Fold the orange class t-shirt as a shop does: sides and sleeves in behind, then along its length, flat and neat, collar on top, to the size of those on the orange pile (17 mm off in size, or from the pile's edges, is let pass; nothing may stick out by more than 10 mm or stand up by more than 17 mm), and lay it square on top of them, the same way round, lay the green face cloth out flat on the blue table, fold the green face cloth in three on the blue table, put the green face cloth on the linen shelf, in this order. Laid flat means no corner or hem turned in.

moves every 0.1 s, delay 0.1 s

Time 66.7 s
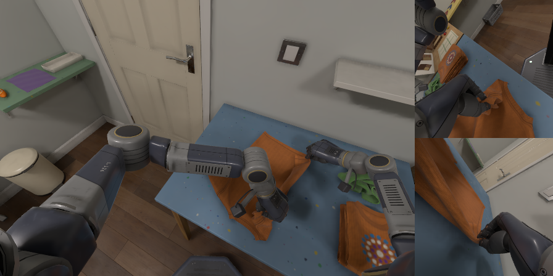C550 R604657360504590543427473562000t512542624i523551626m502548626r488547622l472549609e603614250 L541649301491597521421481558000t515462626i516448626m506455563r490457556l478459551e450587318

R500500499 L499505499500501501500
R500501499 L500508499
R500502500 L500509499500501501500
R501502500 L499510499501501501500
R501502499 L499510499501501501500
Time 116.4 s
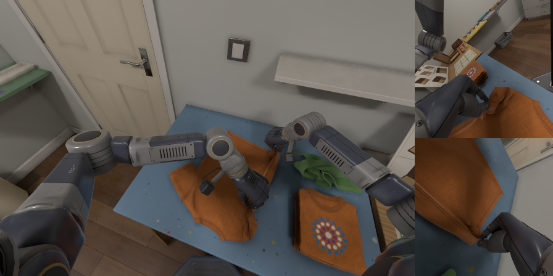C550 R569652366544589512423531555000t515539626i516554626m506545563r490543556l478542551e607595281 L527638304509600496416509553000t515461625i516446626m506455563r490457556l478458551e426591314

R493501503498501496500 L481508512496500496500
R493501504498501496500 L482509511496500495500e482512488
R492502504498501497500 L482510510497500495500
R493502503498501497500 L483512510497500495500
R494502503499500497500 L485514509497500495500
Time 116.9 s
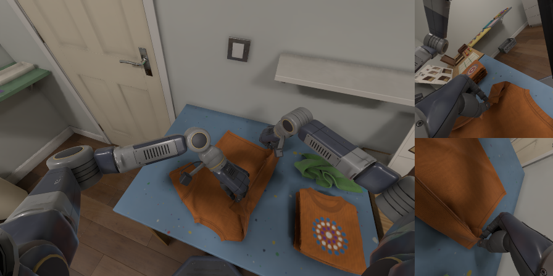C550 R566653368550586507426538555000t515539626i516554626m506545563r490543556l478542551e603594288 L518643310518598489417521552000t515461625i516446626m506455563r490457556l478458551e416598306

R494504504499500497500 L486516508497500496500
R494505504498501497500 L487517508497500496500
R493505503498501497500 L488518507497500495500
R494505502499500498500e492496510 L490518506498500496500e499510491
R495505502499500498500 L493517504498500497500e501507494
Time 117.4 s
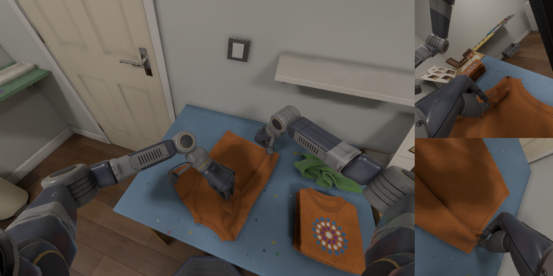C550 R563656370555584504429544554000t515539626i516554626m506545563r490543556l478542551e599593293 L511652314526595484419531551000t515460625i516446626m506455563r490457556l478458551e414606299

R496504502499500498500 L495513502498500498500e502506496
R497504501 L497510501499500498500e503505497
L499505500
hold
hold
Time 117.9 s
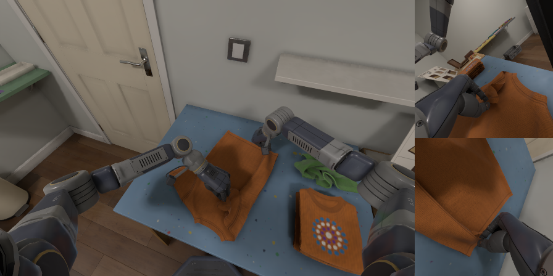C550 R562658371556583503429546554000t515539626i516554626m506545563r490543556l478542551e597593295 L510657315529594482420534550000t515460625i516446626m506455563r490457556l478458551e414608297

hold
hold
hold
L500499500
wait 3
R499501499 L499502499
R499503500500501499500 L498505500
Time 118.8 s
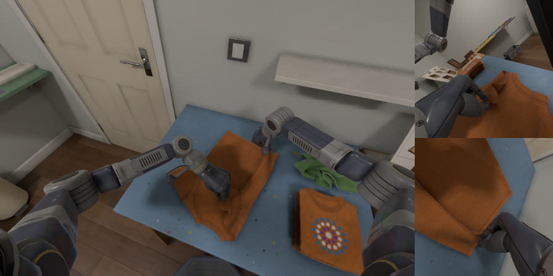C550 R562659371556583504429546554000t515539626i516554626m506545563r490543556l478542551e597593295 L510657315529594482420534550000t515460625i516446626m506455563r490457556l478458551e414608297

R499504500 L498506500
R498503500 L498505500500501500500
hold
hold
R500499499
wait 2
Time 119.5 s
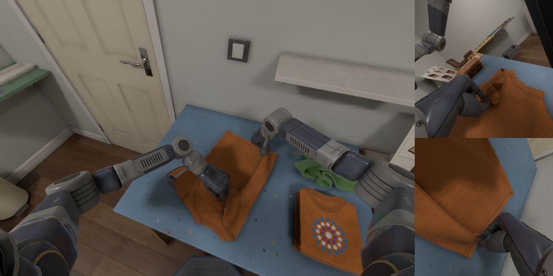C550 R562660372557582503430546555000t515539626i516554626m506545563r490543556l478542551e596593296 L510660316529594482421534551000t515461625i516446626m506455563r490457556l478458551e415609297

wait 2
Rt501515495i502485495r500500501l500500501 Lt502485494i503517493m500500501l500500501
Rt501501498i501499498m500499504r500499502l501498502 Lt501498498i501503498m500502503r500501502l501501503
Rt500487499i499516501m500500506r500499505l500499504 Lt500513500i499484501m500501506r500502505l501502507
Rt500481499i498521500m500498508r500498505l500498505 Lt500519500i498479500m500501510r500502509l500502505
Rt500481499i499519499m500500505l500499504 Lt500520500i499480499l500501503
Rt500490499r500500502l500500502 Lt500510500i499491499l500500502
Rm500500502r500500502l501500502 Li500498499r500500502
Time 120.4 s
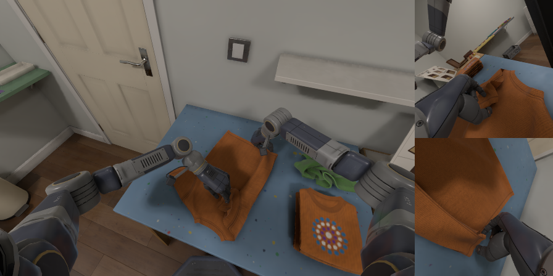C550 R562660372557582503430546555021t515522625i515571625m506543571r490541562l478539556e596593296 L510660316529594482421534551022t515479624i515427625m506457573r490460565l478461557e415609297

Ri499504500m500500502r500500502 Li500501500
Rm500500503r500500502 Ll501500501
Rr500500502l500500502
Rm500500501 Ll500500501
Rr500499501 Ll500500501
Ri500501501r500499501
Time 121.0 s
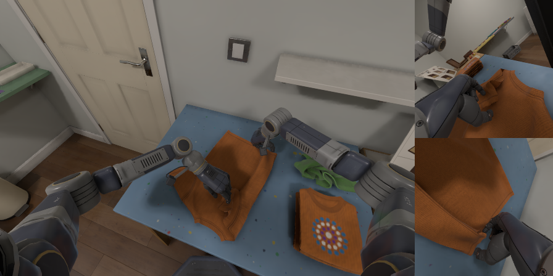C550 R562660372557582503430546555024t515520624i515574625m506543574r490540566l478539560e596593296 L510660316529594482421534551023t515480624i515427625m506457574r490460566l479461559e415609297

hold
Ri500500501
hold
hold
Ri501500500
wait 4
R500492499500500501500 L499491499
R499484500501499502500i499500500 L498482500500500501500
R498479501502499503500 L495477501501499502500
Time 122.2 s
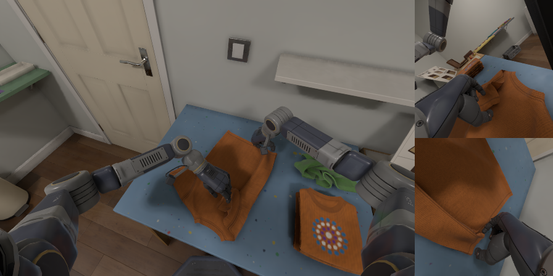C550 R561657372555583504429545554024t515520624i515574626m506543574r490540566l478539560e597592295 L509656316528594482421534551023t515480624i515427625m506457574r490460566l479461560e414608298

R496478501502499504500 L494476502502499503500e492486507
R494481503503499505500i500499500 L492480504502500503500e493485508
R492487505503498505500 L489486506502500503500
R489490506503498505500 L487489509502500503500
R487491507503499505500 L484490511502500504500
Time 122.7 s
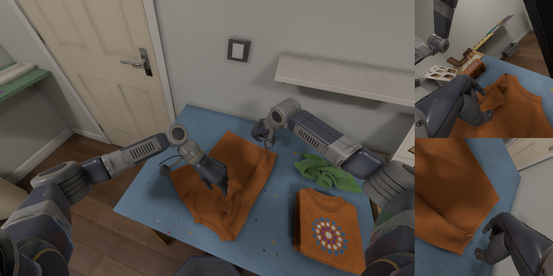C550 R557648374548587509424536554023t515520624i515573626m506543574r490540566l478539560e598591294 L504647319523596486418527551023t515480624i515427625m506457574r490460566l479461560e410601300

R484492508504499505500 L481491513502500504500
R482493509504499505500 L479492515503500504500
R479494511504499505500 L477493518503500504500e494486505
R477495513505499506500 L475494520503500505500e494484506
R475496514505498506500 L472495522503500505500e495486505
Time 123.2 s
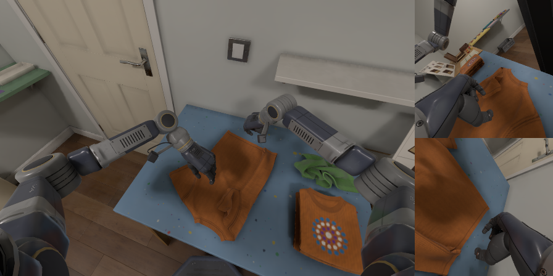C550 R547645381538591517420523555023t515520624i515573626m506543574r490540566l478539560e594592297 L492643329515598490417518552023t515480624i515427625m506457574r490460566l479461560e405594302

R474496515505498506500 L471496523503500505500e495487504
R473496515505499505500 L470497524503500505500e496486505
R473497514505499505500 L471498523503500505500
R478498512504499504500 L476499519503500504500
R484499508503499503500e490499507 L483499514502500503500
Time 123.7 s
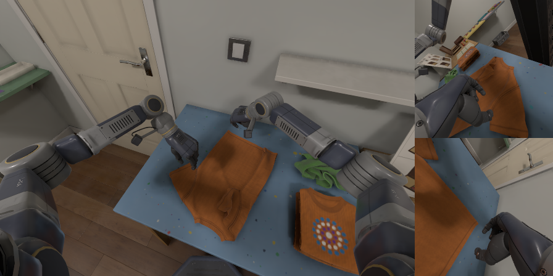C550 R532644389529592525417511554023t515520624i515573626m506543574r490540566l478539560e587593302 L476641342506600496415508553023t515480624i515427625m506457574r490460566l479461560e403588303

R491499504502500502500e495498504 L491499507
L498499501501501501500
hold
hold
hold
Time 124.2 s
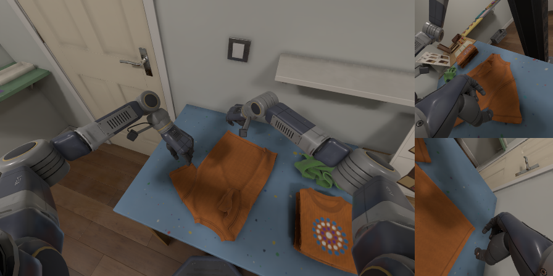C550 R530644391527592527417509555023t515520624i515573626m506543574r490540566l478539560e586593303 L474641344505600497416506554023t515480624i515427625m506457574r490460566l479461560e403587304

hold
R501500499
L500500498
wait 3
L506500494498501498500
L511500488497503496500
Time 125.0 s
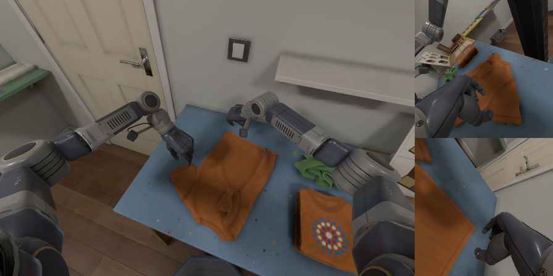C550 R530644391527592527417509555023t515520624i515573626m506543574r490540566l478539560e586593303 L474641343505600496416506554023t515480624i515427625m506457574r490460566l479461560e403587304

L516500483496504494500
L520500480494505493500
L521500479494505492500
L520500480494505492500e509509501
L519501480494505493500
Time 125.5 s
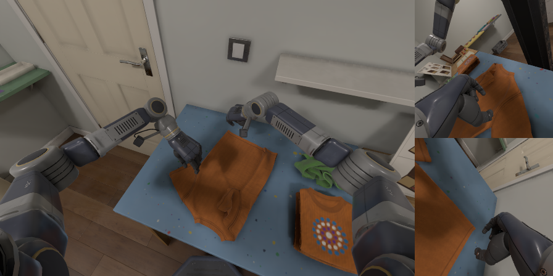C550 R530644391527592527417509555023t515520624i515573626m506543574r490540566l478539560e586593303 L484642334517598486422522559023t515480624i515427625m506457574r490460566l479461560e407593303

L519502480495504494500
L519502481496504495500
L519502482496504495500
L518502483496503495500
L517503483497503496500e508507500
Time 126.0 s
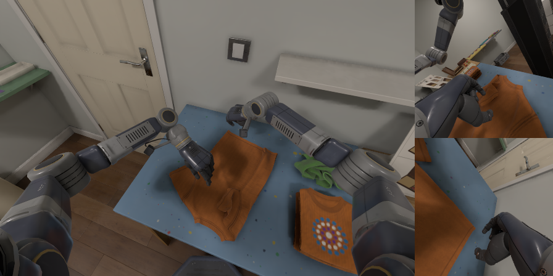C550 R530644391527592527417509555023t515520624i515573626m506543574r490540566l478539560e586593303 L495643323525594476430535562023t515480624i515427625m506457574r490460566l479461560e412599303

L516503483498502497500e508506501
L516503484498502497500e508507500
L516503485498501497500e509507500
L517504485499501498500
L516506485
